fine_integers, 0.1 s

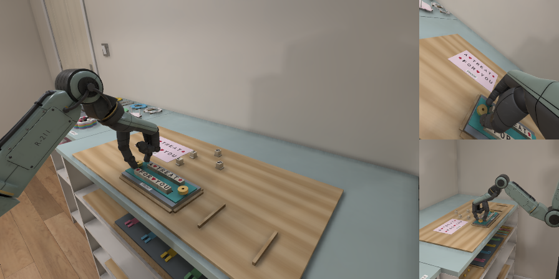R 300 427 913, 0 0 -100, 57 82 0, 13, tips 19 32 149, 21 76 150, 7 53 90, -13 48 79. Base. Camera 558 -117 1220, -9 91 -40, 100 10 -1
30022,42732,91329,9446,29962,-10,1261,1857,3243,14901,2071,7571,15006,748,5257,8961,-1339,4821,7942,0,0,0

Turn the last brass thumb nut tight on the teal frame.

28907,43880,91289,9450,29934,0,0,1935,3573,14846,2037,7505,14994,739,5256,8971,-1341,4820,7951,0,0,0
